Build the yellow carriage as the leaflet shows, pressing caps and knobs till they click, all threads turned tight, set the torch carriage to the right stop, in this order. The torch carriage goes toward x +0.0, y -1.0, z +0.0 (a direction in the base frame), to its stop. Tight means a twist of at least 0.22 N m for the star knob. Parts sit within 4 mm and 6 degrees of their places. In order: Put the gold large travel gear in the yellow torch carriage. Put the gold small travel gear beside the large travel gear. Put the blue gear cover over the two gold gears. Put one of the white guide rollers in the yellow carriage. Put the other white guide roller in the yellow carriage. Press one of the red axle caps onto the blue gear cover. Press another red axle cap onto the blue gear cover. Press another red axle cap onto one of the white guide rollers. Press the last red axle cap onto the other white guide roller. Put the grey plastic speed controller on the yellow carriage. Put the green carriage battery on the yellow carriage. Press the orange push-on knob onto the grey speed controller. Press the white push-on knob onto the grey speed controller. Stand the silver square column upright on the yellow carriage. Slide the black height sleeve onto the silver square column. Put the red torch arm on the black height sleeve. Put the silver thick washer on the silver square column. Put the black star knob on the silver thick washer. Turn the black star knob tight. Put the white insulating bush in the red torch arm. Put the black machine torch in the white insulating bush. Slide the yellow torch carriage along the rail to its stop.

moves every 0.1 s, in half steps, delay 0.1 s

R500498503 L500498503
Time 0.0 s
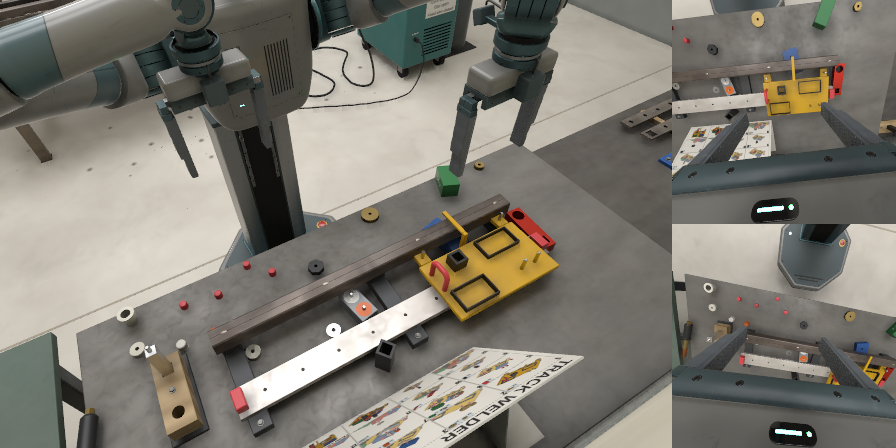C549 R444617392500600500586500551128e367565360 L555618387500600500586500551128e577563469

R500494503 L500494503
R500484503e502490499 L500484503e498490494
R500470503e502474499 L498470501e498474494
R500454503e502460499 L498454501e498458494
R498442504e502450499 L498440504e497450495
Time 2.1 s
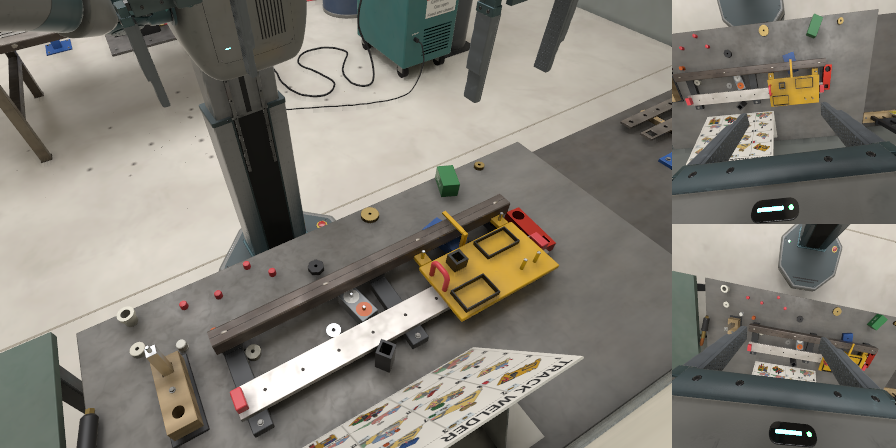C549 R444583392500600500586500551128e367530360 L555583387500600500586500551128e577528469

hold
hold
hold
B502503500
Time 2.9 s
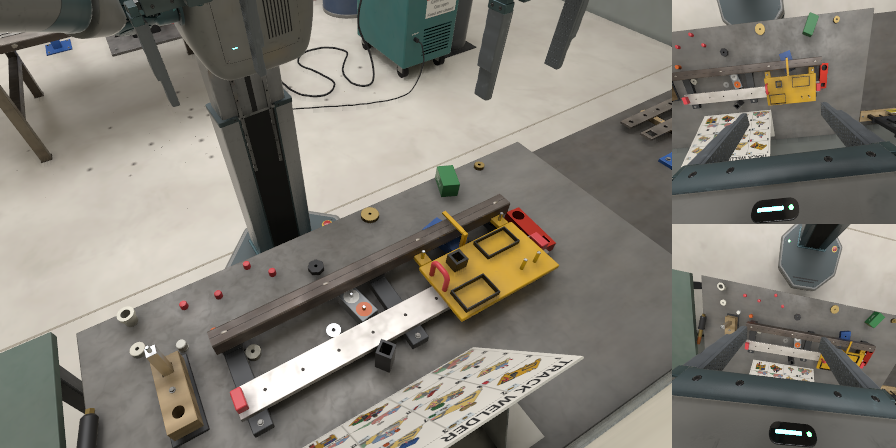C549 R450582393501600500586499551128e373530360 L561583387501600500586499551128e583528469

B526551500
B526552499
B524548499
B520540499
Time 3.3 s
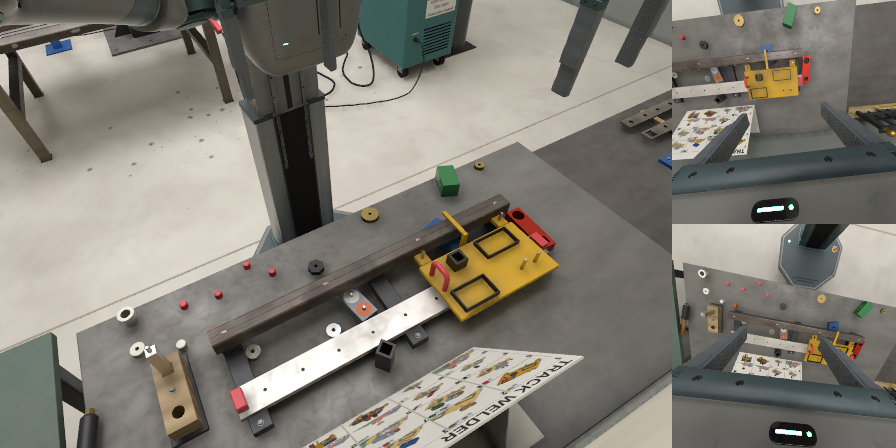C549 R481583395500600500586500551128e402530363 L592584389499600500586500551128e613528471

B515529499
B508516500
hold
hold
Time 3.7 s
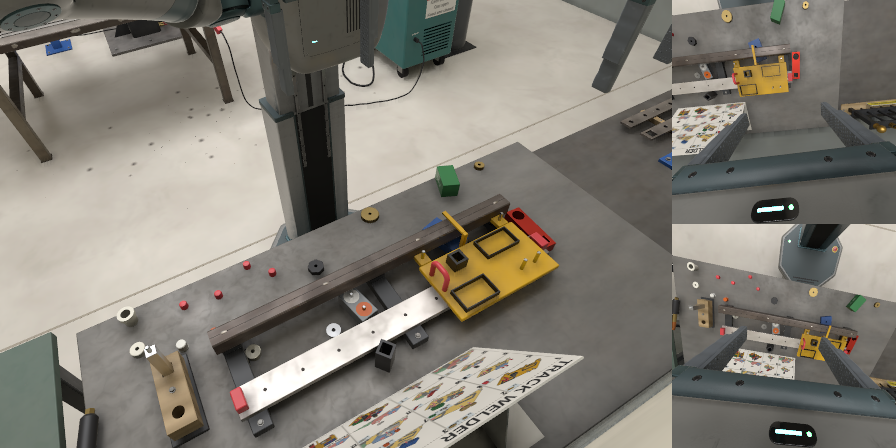C549 R490582395500600500586500551128e411530363 L601584390499600500586500551128e622528471

hold
hold
hold
hold
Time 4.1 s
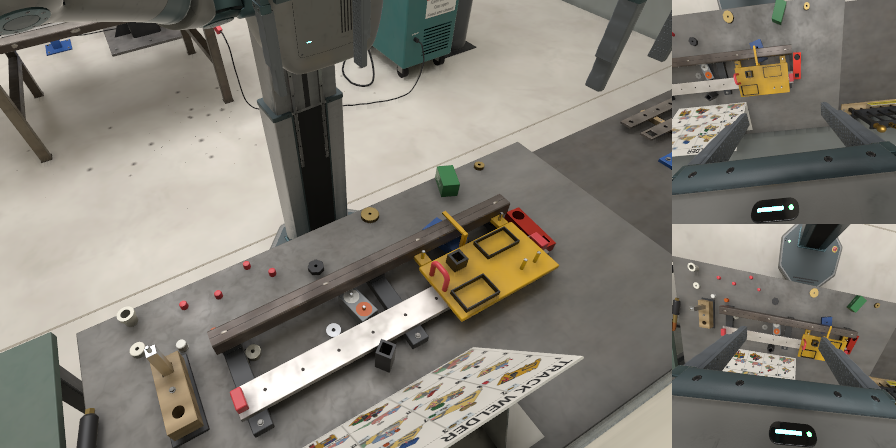C549 R488582395500600500586499551128e411530363 L599583390500600500586500551128e622528471

hold
hold
hold
hold
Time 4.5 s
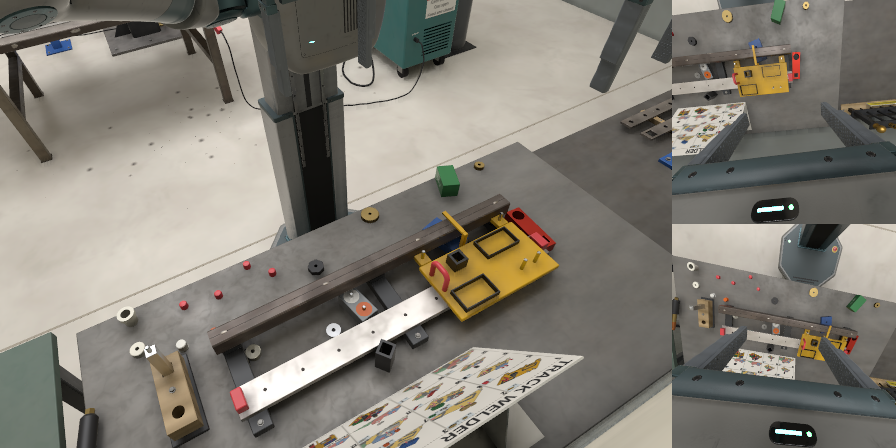C549 R489582395500600500586500551128e412530363 L600583390500600500586500551128e622528471

hold
hold
R503514508500500500460
R506532515500500500460
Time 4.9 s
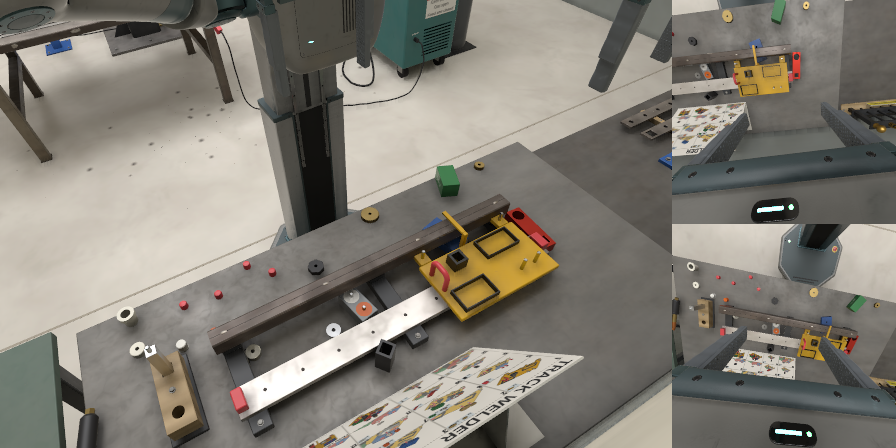C549 R489583395500600500586500550128e411530363 L600583390500600500586500551128e622528471

R509558523500500500460
R515578531500500500470
R517596537e542536480
R520608542500502500500e548540478
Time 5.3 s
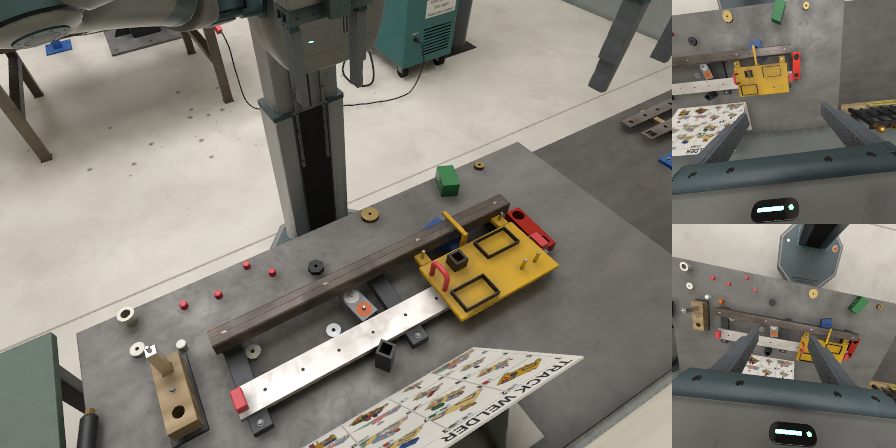C549 R491595400500600500586500550069e417534360 L599583390500600500586500551128e622528471

R521614544e557546476
R523618545e563556475
R523618545e569562476
R521618546
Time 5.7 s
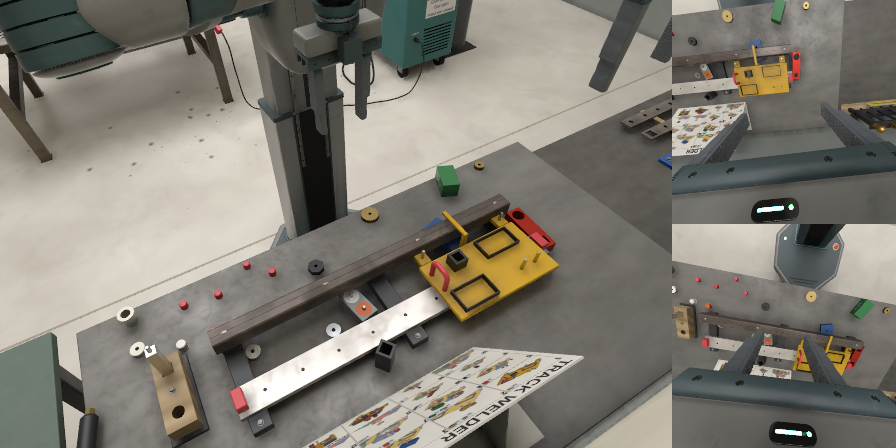C549 R495616407499600500587501550069e428543356 L600583390500600500586500551128e622528471

R520616545499502498500
R520616545
R523618545e575588488
R523618545e574596494
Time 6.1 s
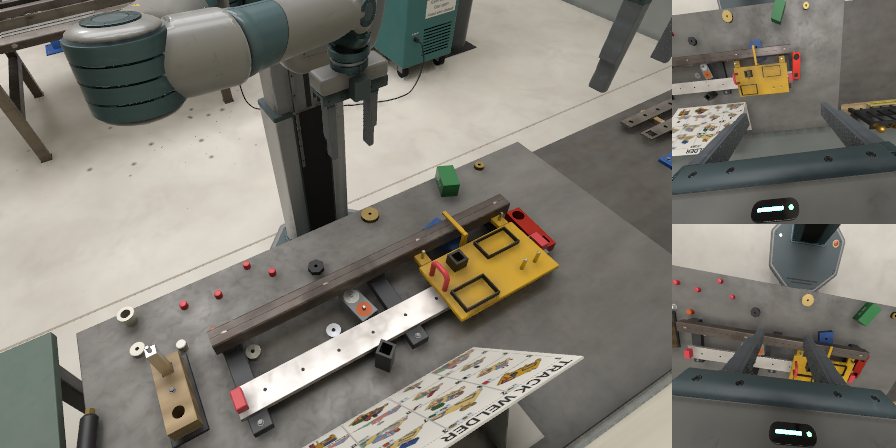C549 R498634413499600500587501549069e438552354 L600583390500600500586500551128e622528471

R521618544e572598500
R520616545502502499500e565604505 Le498502494
R520618545e560606511
R520618545
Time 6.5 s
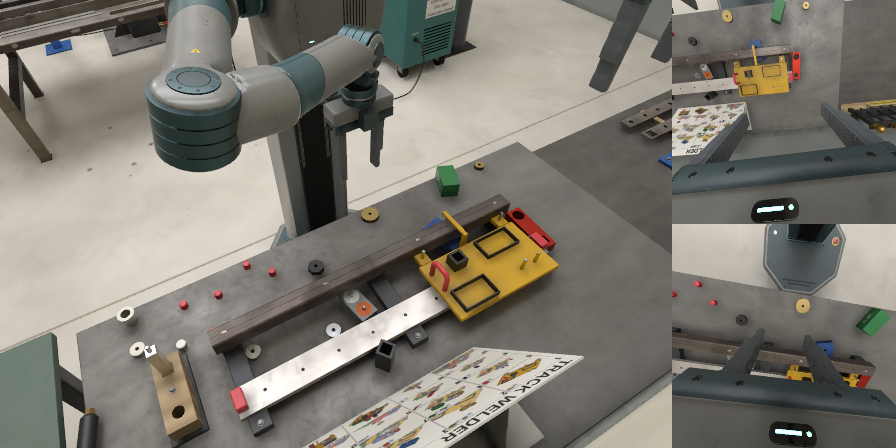C549 R502654420499600500588501548069e451569354 L600583390500600500586500551128e622528471

R521618544
R520618542499502498500
R520618542
R519616543
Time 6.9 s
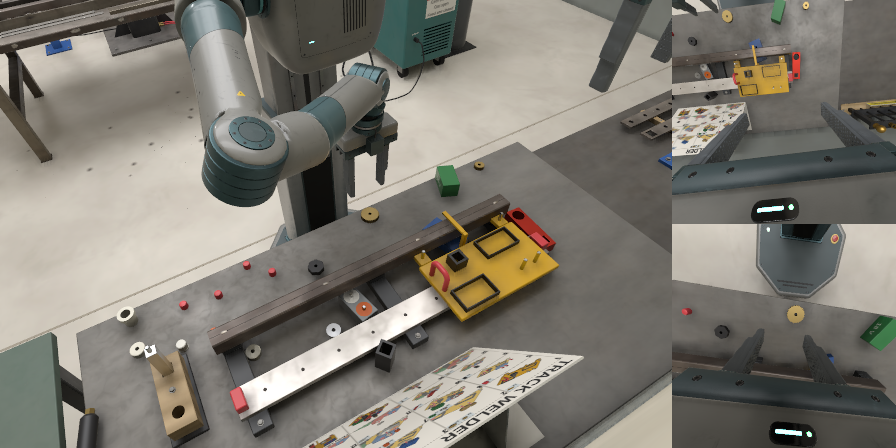C549 R506677428499600500588501547069e463593359 L600583390500600500586500551128e622528471

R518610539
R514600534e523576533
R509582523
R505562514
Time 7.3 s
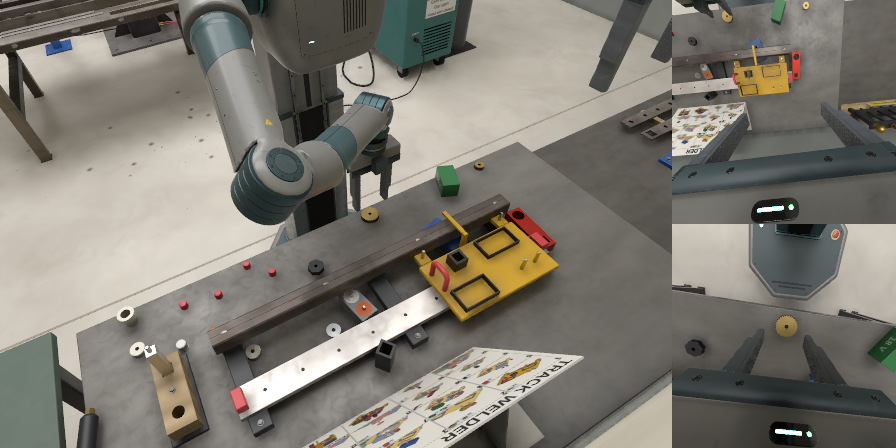C549 R509695434499600500588501547069e467607364 L600583390500600500586500551128e622528471

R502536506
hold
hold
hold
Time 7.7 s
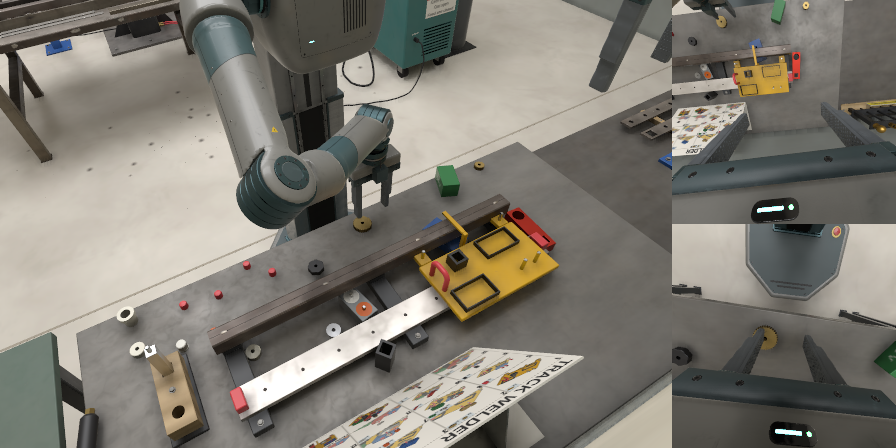C549 R510700435500600500588500547069e467610366 L600583390500600500586500551128e622528471

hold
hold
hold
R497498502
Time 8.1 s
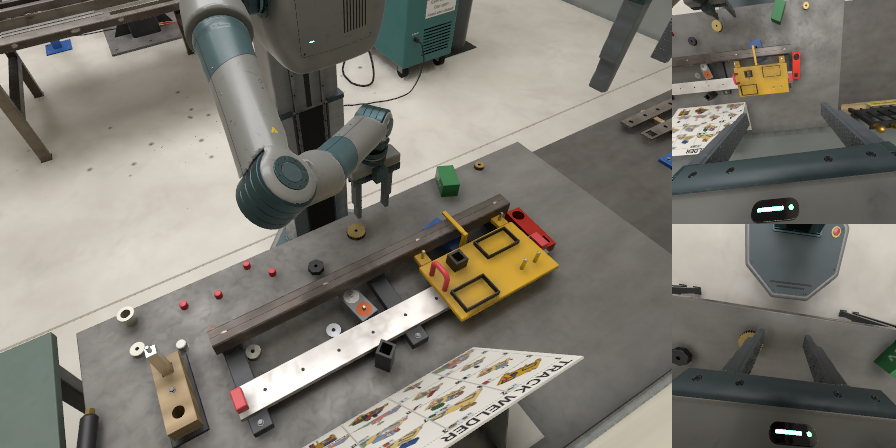C549 R510700435500600500588500547069e467610366 L600583390500600500586500551128e622528471

hold
R497498502
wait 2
R490494493
R482490481
R470484465
R462482454500502500500
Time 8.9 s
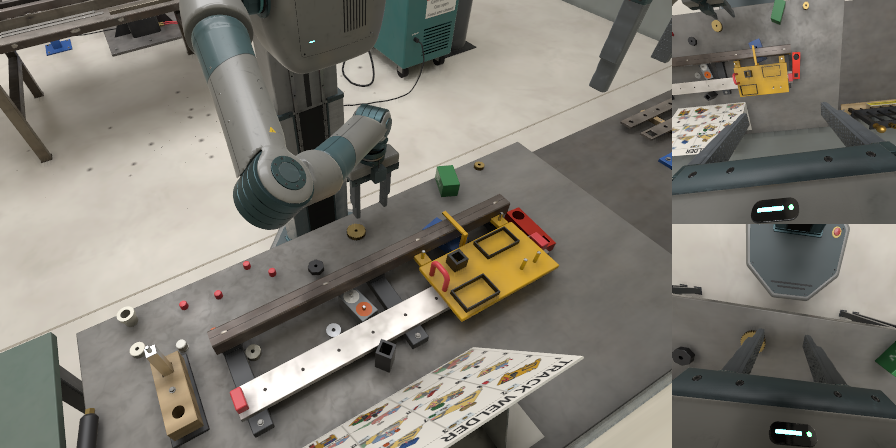C549 R508699434500600500588500547069e465609365 L600583390500600500586500551128e622528471

R456484448
R456492448
R465506461
R478518476
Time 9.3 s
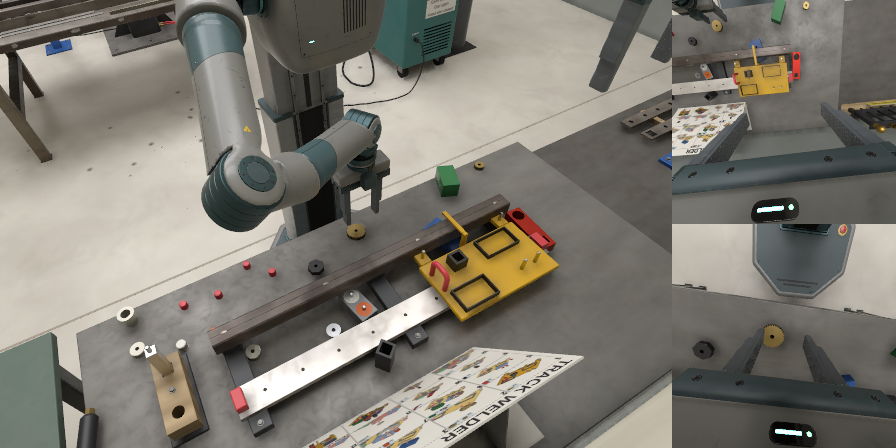C549 R502697425500600500589500546069e455605360 L600583390500600500586500551128e622528471

R489518491
hold
hold
hold
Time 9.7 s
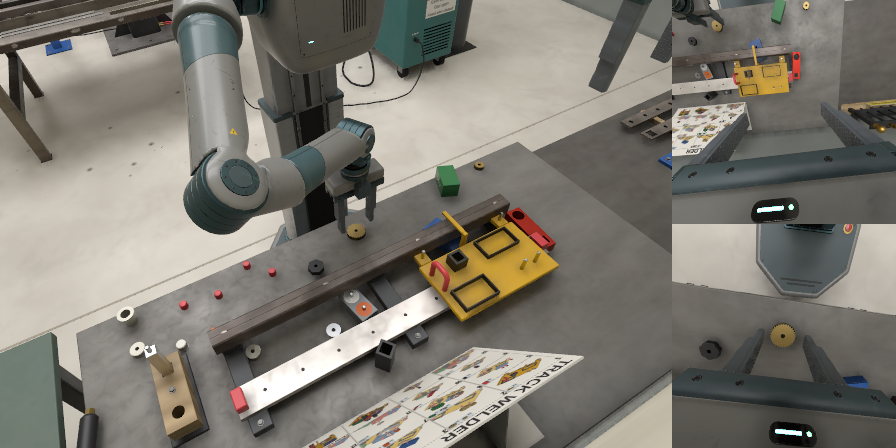C549 R499700422500600500589500546069e450605359 L600583390500600500586500551128e622528471

hold
R500512497
R500524493
R498534494500498500500
R498532497
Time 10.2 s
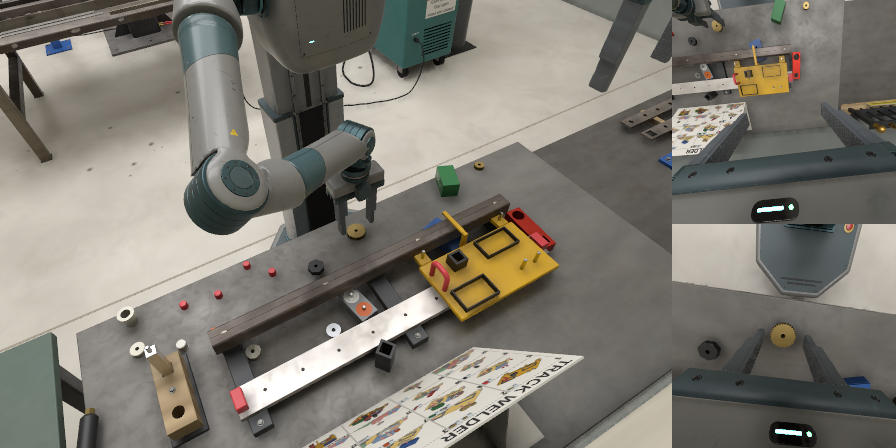C549 R499702421500600500589500546069e450607360 L600583390500600500586500551128e622528471

R498526501
R498516501
hold
hold
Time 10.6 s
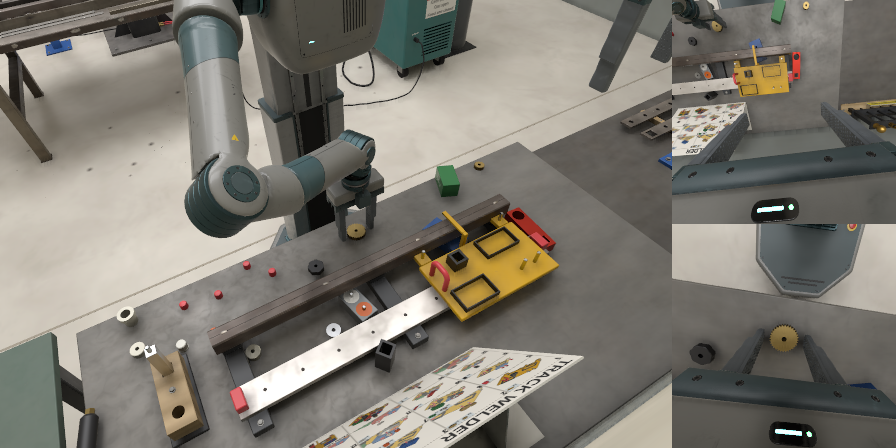C549 R499707421500600500588500547069e449609360 L600583390500600500586500551128e622528471

hold
R498498501500500500460
R498498501500500500460
R498498501500500500460
R498500501500500500460
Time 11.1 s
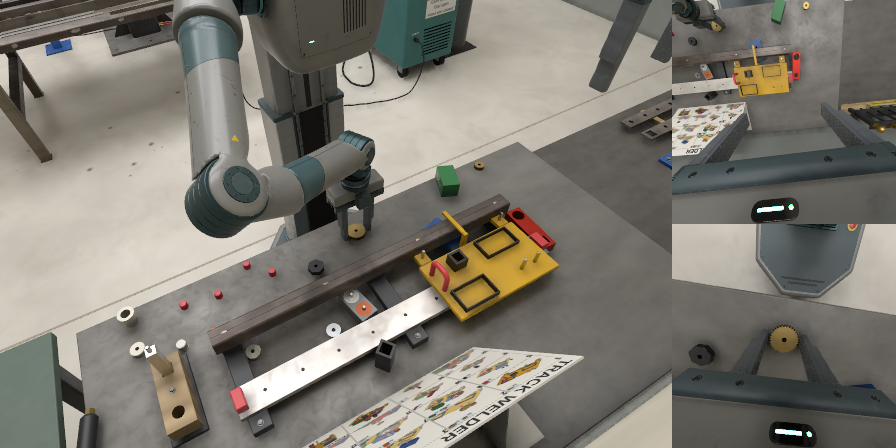C549 R499707421500600500588500547046e449609360 L600583390500600500586500551128e622528471

R500500503500500500490
R500500503500500500490
R500500503500500500490
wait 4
R498484501 L502510513
R500466500500502500500 L507524527
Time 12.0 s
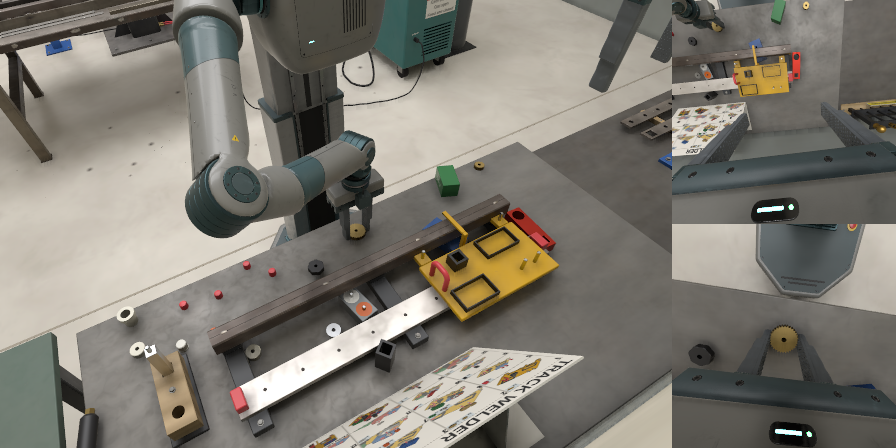C549 R499707421500600500588500547046e449609360 L600583390500600500586500551128e622528471

R506438498499508498500e505458487 L514546547
R515418494499512498500 L520562562
R537404483500516500500 L525578576
R562404473500518500500 L529586585
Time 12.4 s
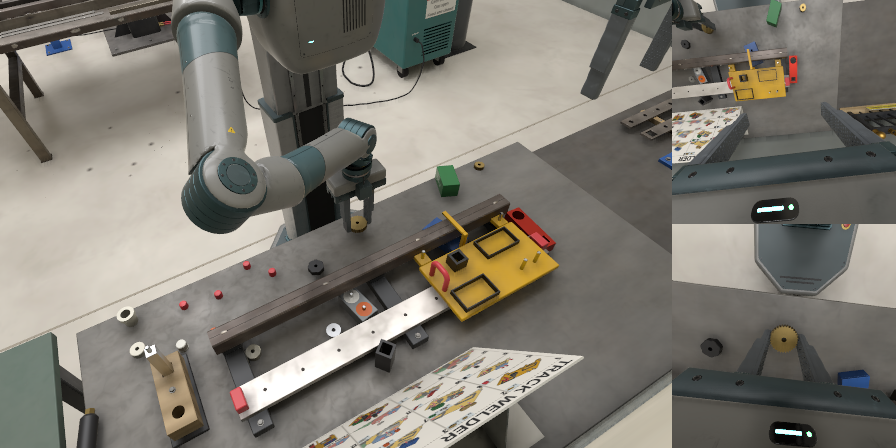C549 R501697420501600500590500543046e450604359 L602592397500600500586500551128e626532477

R587422460498520501500 L528592588
R605444454498522501500 L530594589e543550580
R616462449500522500500 L528594588
R619472447502522499500 L528594591
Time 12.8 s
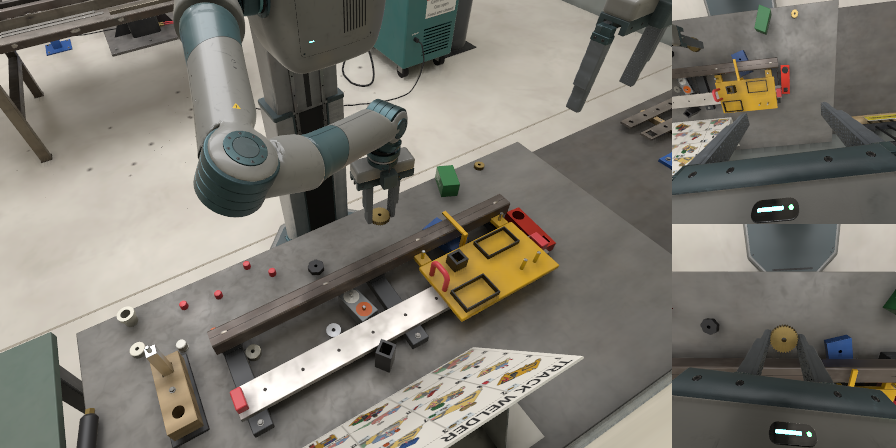C549 R519684412499600500595501530046e460592358 L608610414500600500586500551128e637542495

R620476444500522497500 L527592589
R620478444499522498500 L527592589
R620478444499520498500 L527592589
R622478444499520498500 L526592587e517550579
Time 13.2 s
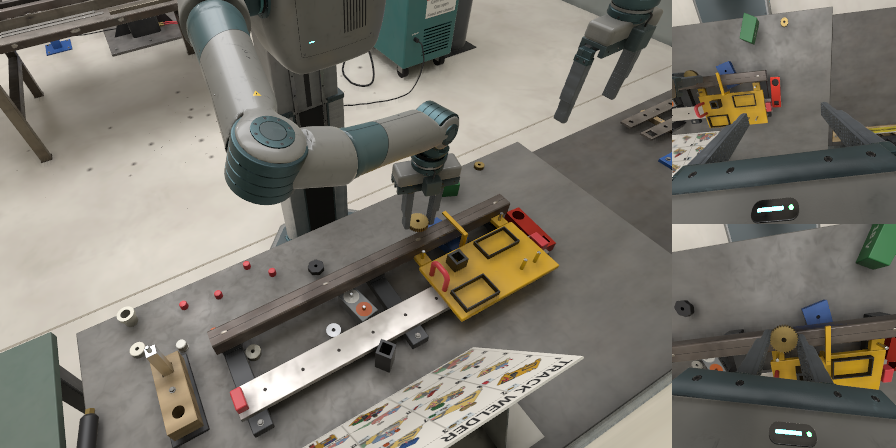C549 R537681404499600501598501519046e467590360 L613624427500600500586500551128e641550506

R621478443499522498500 L524590581e511544571
R620476444498522497500 L520584569
R620478444498522497500 L512572548
R620476444498520497500 L505558528
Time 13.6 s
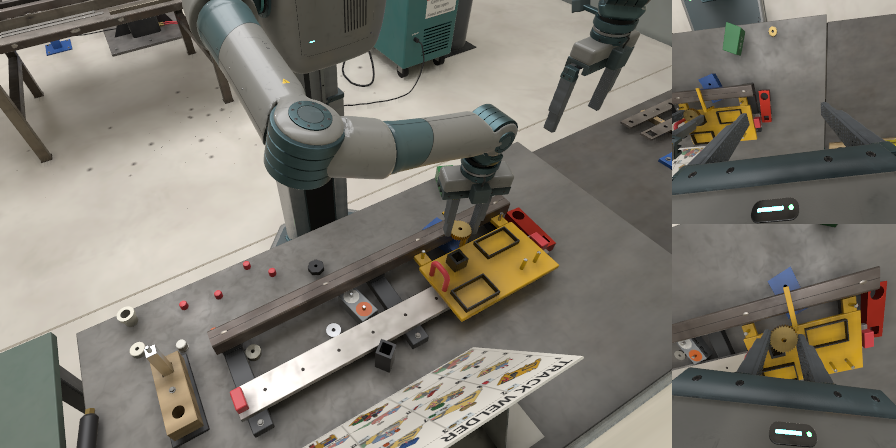C549 R558677395499600501600501507046e480588364 L618640440500600500586500551128e643558519

R619478442499520498500 L501534512
R617482443499522498500 L499516506
R606502449497520500500
R592522456496518498500
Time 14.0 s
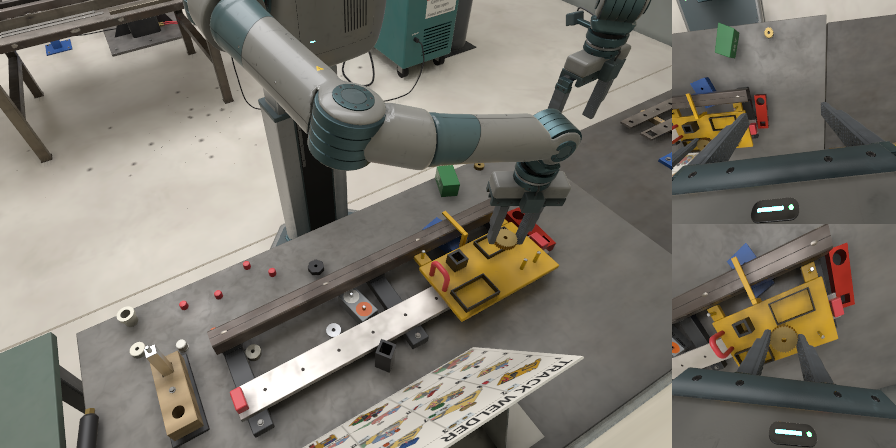C549 R581675384499600502600502492046e499588376 L619646443500600500586500551128e643562522

R559540473496514498500
R531544485
R510532493
hold
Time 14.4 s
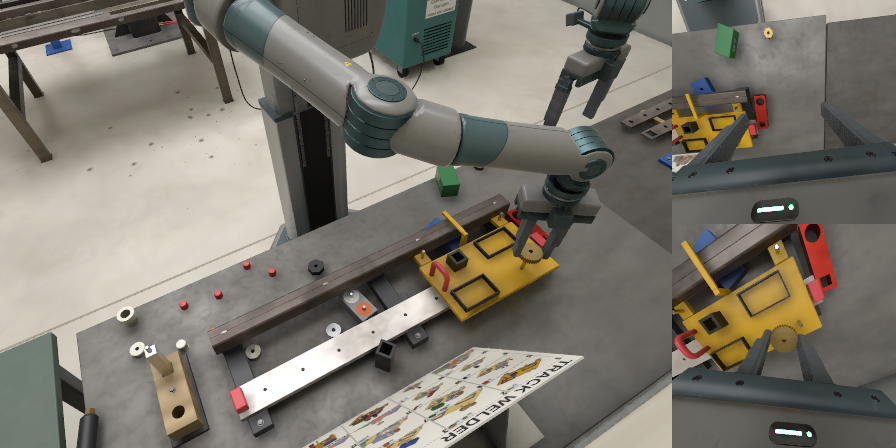C549 R590681380499600500599501486046e507592384 L619646443500600500586500551128e643562522

hold
R496498501
hold
hold
hold
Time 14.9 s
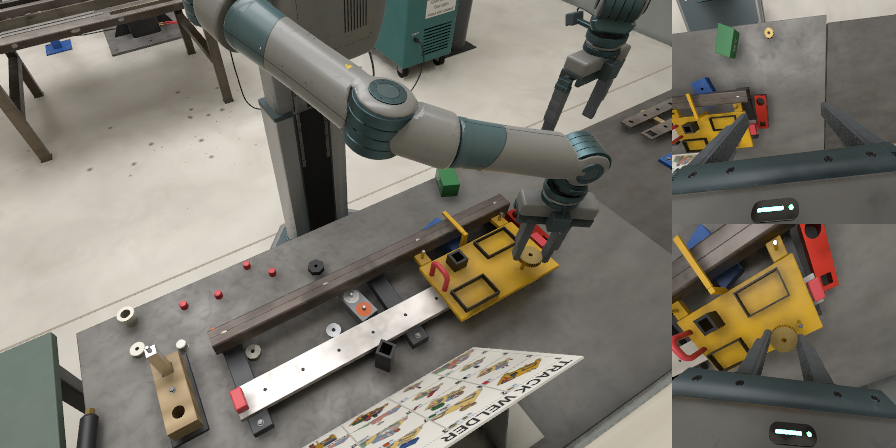C549 R590682380499600500599501486046e507594385 L618646443500600500586500551128e643562522

hold
R494496499 L493496500
hold
L494496502
hold
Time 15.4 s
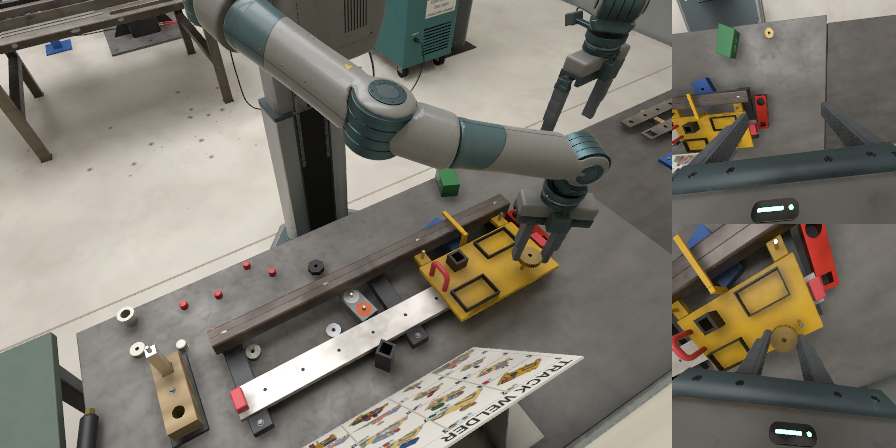C549 R590682380499600500599501486046e507594385 L618646443500600500586500551128e643562522

R497496502
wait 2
R493500505
R492502506502502499500
R492504506
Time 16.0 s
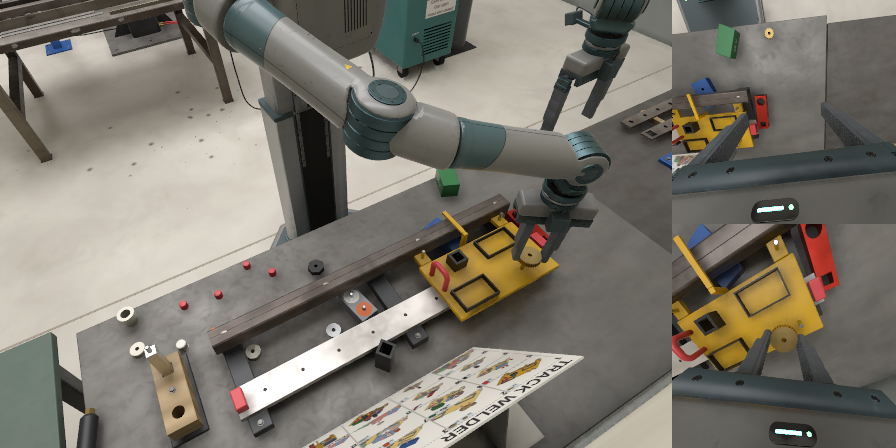C549 R589683380499600500599501486046e506594384 L618646443500600500586500551128e643562522

R492504503
R495506503
R497510502
R497520502
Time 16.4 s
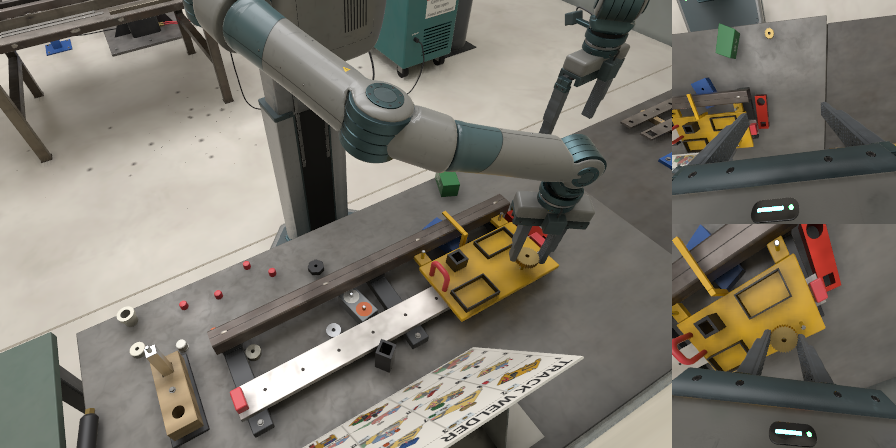C549 R589684380500600501599500485046e506595384 L618646443500600500586500551128e643562522

R497528502
R496534501
R496532501
R496524501
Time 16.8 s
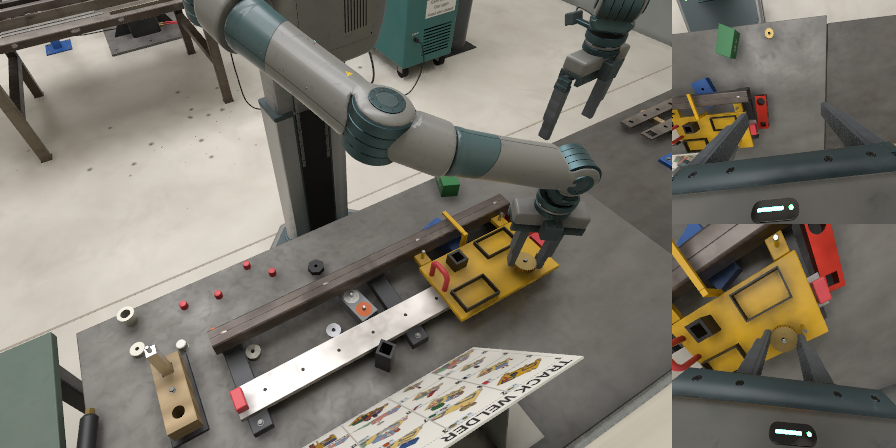C549 R589690380500600501599500486046e507598386 L618646443500600500586500551128e643562522

R496516501
R497508502
R497504502
hold
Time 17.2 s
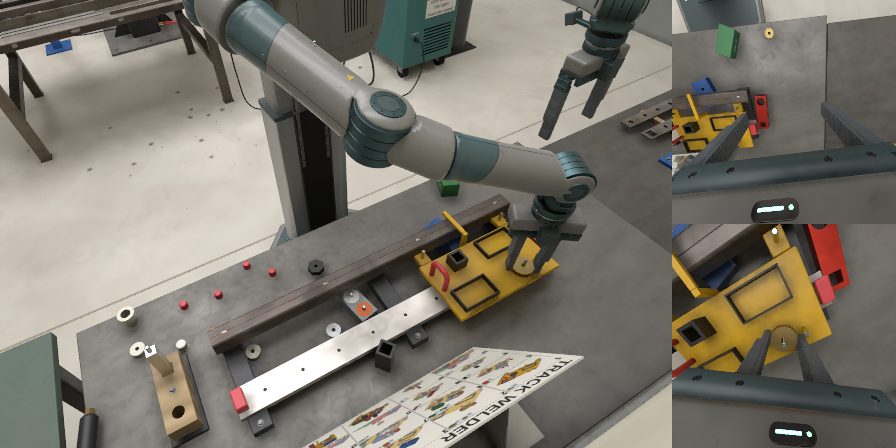C549 R589692380500600501599500485046e507600387 L618646443500600500586500551128e643562522

hold
R496502501499500498511
hold
hold
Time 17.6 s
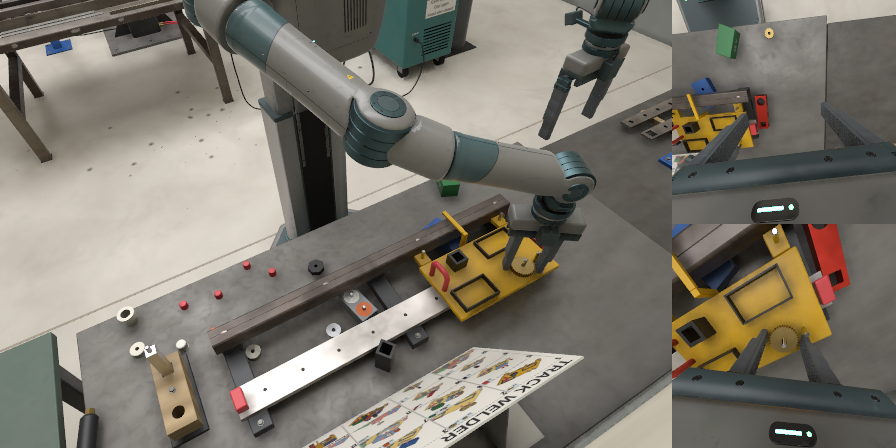C549 R589693380500600500599500486057e507600387 L618646443500600500586500551128e643562522

R498496501500500500500
R498494501 L494498502500500500460
R497480502 L490508510500500500460
R491464501 L482524520500498500460
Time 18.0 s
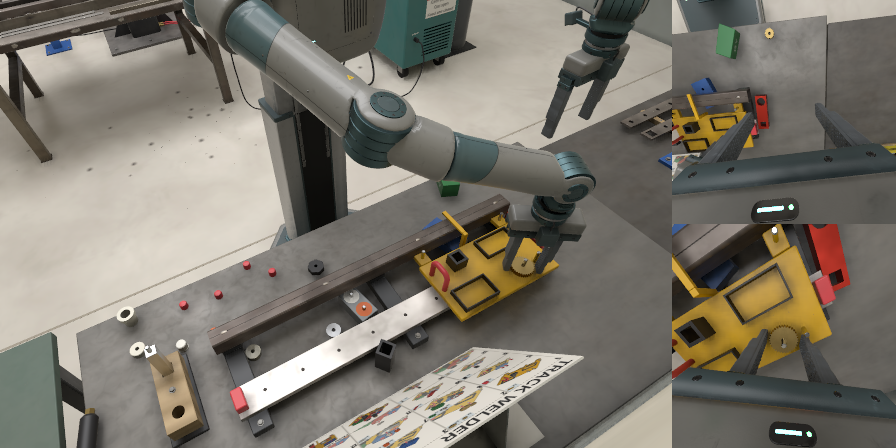C549 R589692381500600500599500486057e507600387 L618646443500600500586500551088e643562522

R472446498 L471544535500496500461
R449440497 L462562550499494498500
R417444493 L454576560499494498500
R393454491 L449586566500494500500e500534524
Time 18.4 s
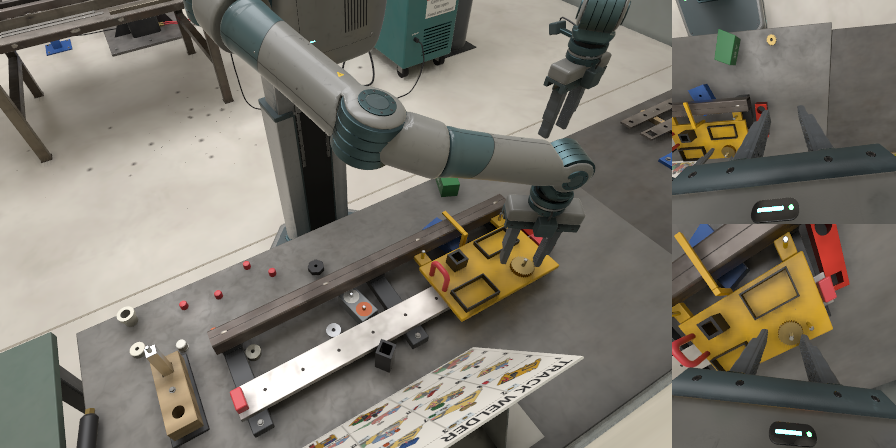C549 R582684380500600500599499486057e499594378 L612656450500600500585500553049e644566526

R377462490 L447592570500494500500
R371466492 L445592571500494500500
R370466490 L446594573500492500500
R370466490 L446594573500492500500
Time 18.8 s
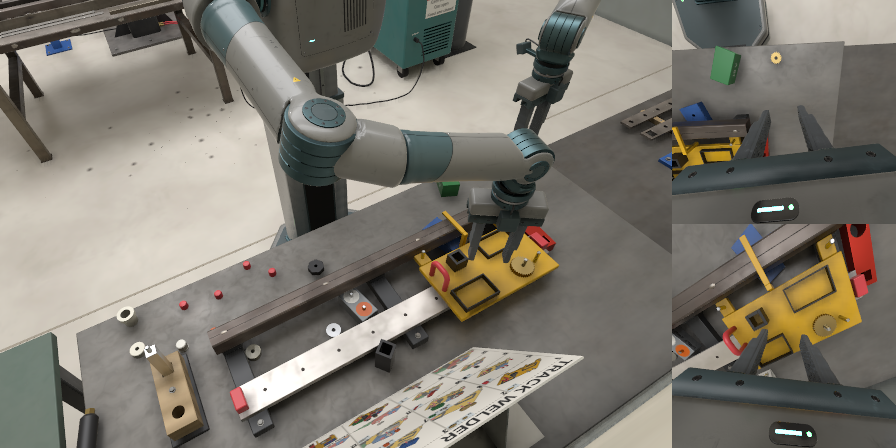C549 R564678378501600499599499486057e485589367 L605670460500600500583500556049e643571529

R370466490 L445594571498492501500
R370466490e388466457 L445592571498494501500
R370468490e388468464 L451588565498494501500e494548502
R371468492 L456582556500494500500
